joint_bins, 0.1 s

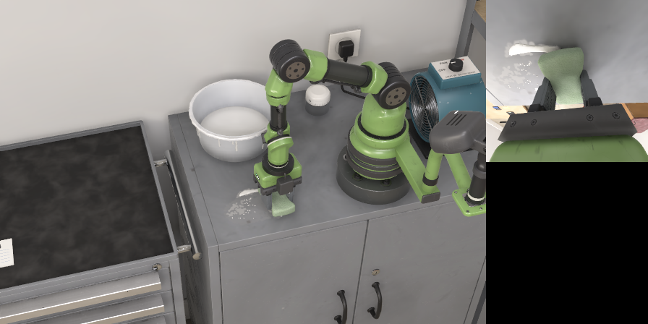R joints -4 56 126 -1 -2 88, 244 19 22, 0 0 -100, -99 -14 0, 41. Camera 618 1176 1347, -18 -69 -71, -97 26 -1

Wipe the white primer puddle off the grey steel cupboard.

128 128 128 128 128 128 108
